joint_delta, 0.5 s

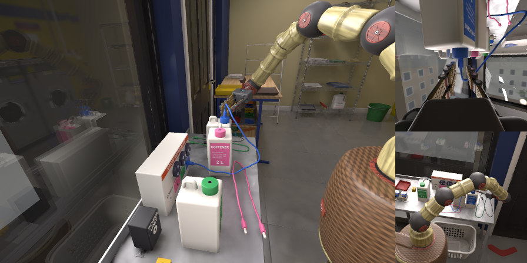R joints 44 47 20 71 61 99 36, 607 -222 249, 27 94 -21, -96 27 -1, 28. Torso joints 296. Camera 383 574 539, 39 -81 -44, -91 -41 -5

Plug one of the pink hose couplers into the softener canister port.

R531521449425421559548500
